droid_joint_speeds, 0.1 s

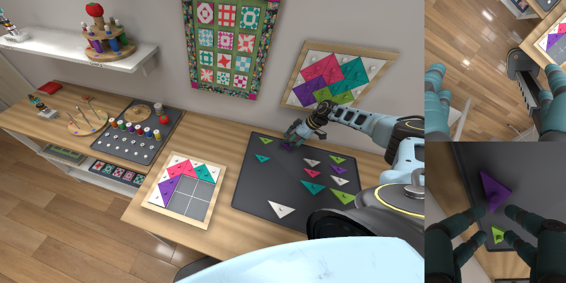R joints 49 72 -77 57 -63 53 15, 458 -543 56, 24 24 -94, -71 71 0, 21, tips 19 -18 131, 19 19 131, -19 18 131, -19 -18 131. L joints 149 46 -131 64 -58 112 -80, 472 390 553, 0 0 -100, 0 -100 0, 112, tips 19 66 131, 19 -66 131, -19 -66 131, -19 66 131. Torso joints 812. Base. Head -21 52. Camera 123 -28 685, 57 -22 -79, -36 -93 0

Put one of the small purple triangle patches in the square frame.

[-0.09, -0.22, 0.01, -0.31, 0.08, -0.05, -0.17, 0.81, 0.000, 0.000, 0.000, 0.000, 0.000, 0.000, 0.000, 0.000, 0.000, 0.000, 0.000, 0.000, 0.00, 0.00, 0.00, -0.01, 0.00, 0.00, 0.00, 0.00, 0.000, 0.000, 0.000, 0.000, 0.000, 0.000, 0.000, 0.000, 0.000, 0.000, 0.000, 0.000, 0.000, 0.000, 0.000, 0.00, 0.00, 0.00]
